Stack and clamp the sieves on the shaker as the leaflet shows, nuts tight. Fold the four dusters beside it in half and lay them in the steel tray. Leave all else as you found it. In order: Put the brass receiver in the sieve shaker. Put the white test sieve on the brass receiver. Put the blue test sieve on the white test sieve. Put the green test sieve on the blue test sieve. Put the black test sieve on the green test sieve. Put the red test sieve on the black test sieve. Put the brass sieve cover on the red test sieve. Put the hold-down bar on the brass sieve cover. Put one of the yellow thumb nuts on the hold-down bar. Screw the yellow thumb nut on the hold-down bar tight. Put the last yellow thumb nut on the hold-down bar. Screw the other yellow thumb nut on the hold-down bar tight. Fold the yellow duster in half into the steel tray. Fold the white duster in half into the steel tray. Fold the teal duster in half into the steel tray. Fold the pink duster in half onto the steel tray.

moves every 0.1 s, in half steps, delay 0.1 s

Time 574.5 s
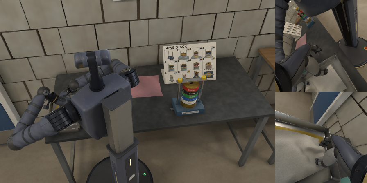C544 R357825564501600500407501537048t516515624i523580625m506577625r490541562l478539556e451761591 L380793510502600501401502486060t515491624i524416626m506416625r490460566l479461559e326773442

Rl501500501
Rr500500501
Rr500500501l500500501
Rl500500501
Rt499497501i500501500m500503500
Rt499491501i500508500m500511500r500500501l500500501
Rt500486501i500514500m500516500r500500502l500500501
Rt500487500i500514500m500515500l500500501
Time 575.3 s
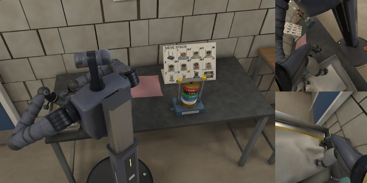C544 R357825564501600500407501537063t515508625i523585625m506586626r490541565l478539559e451761591 L380793510502600501401502486060t515491624i524416626m506416625r490460566l479461559e326773442

Rt500489499i500512499
Rt500493499i500508500
Rt500497500i501506500
Rt500499500i501505500m500502500
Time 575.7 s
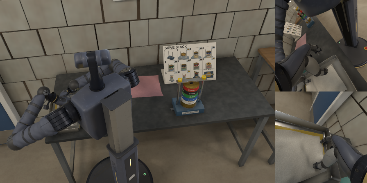C544 R357825564501600500407501537084t515497624i524598625m506595625r490541566l478539559e451761591 L380793510502600501401502486060t515491624i524416626m506416625r490460566l479461559e326773442

hold
R500500500t500498500i500504499m500504500
R500496500m500502500
R500490500i500502499
R500484500i500499500
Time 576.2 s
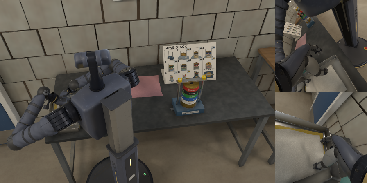C544 R357824564502600500407502537090t515495624i524602625m507598626r490541566l478539559e451760592 L380793510502600500401502486060t515491624i524416626m506416625r490460566l479461559e326773442

R500480500i500497501
R500476500i500497501
R499476499e498482507
R499484499
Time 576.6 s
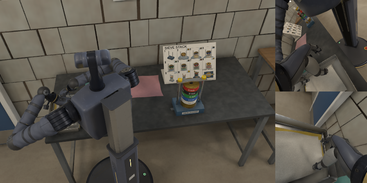C544 R357820564502600500407502537089t515495624i524599625m507598626r490541566l478539559e451758593 L380793510502600500401502486060t515491624i524416626m506416625r490460566l479461559e326773442

hold
hold
hold
R501478501t500507500i500493500m500494500
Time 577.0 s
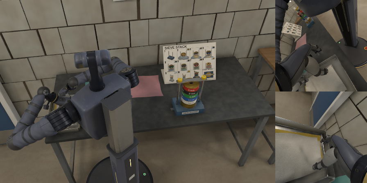C544 R357819564502600500407502537089t515495624i524599625m507598626r490541566l478539559e450757593 L380793510502600500401502486060t515491624i524416626m506416625r490460566l479461559e326773442

R503456503t500512500i500488500m500489500
R510442520500496500500t500512500i500488500m500488500
R522438539500492500500t500502500i500499500m500499500 L503500503
R531442558500490503500t501510500i499496500m500495499r500500498l501500499e554458527 L512500516
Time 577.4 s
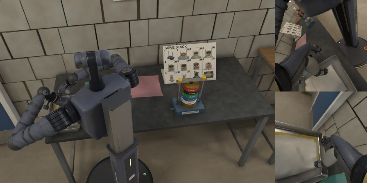C544 R360807569501600500406501535066t515506624i524587626m506587626r490541566l478539559e455751596 L380793510502600501401503486060t515491624i524416626m506416625r490460566l479461559e326773442

R539452567500490503500t500502500i500499500m500498500r500499500l501500500e564458526 L525502534
R547466571500490500500t500511500i499493500m500493499r500500498l500500499 L537502553
R553476568500488500500t500499500i500498500m500499500r500500501l500500501 L545504565
R559486565499484501500t500506500i500497500m500497500r499500500l500500501 L547504568
